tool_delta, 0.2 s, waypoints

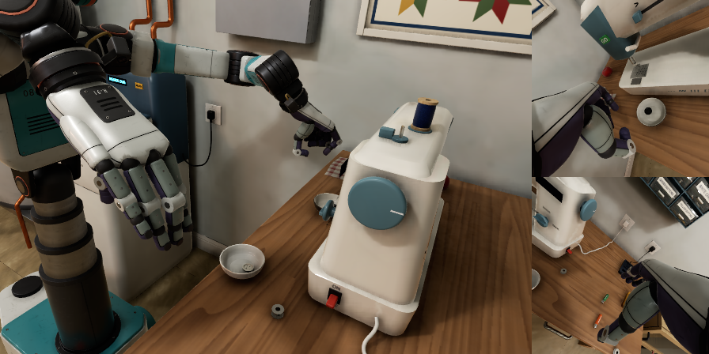R -121 216 320, 0 100 0, 86 0 -51, 93, tips 15 -10 122, 21 103 119, 4 105 123, -13 105 119, -28 101 98. L 139 335 759, 1 100 0, -97 1 -25, 18, tips 17 -22 105, 17 -74 105, 6 -36 86, -8 -31 78, -18 -32 70. Camera 470, 3 46 89, 100 -6 0

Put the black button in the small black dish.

R500500500 L499502498500500500500t500499501i500500500m500500500r500500499l500500500
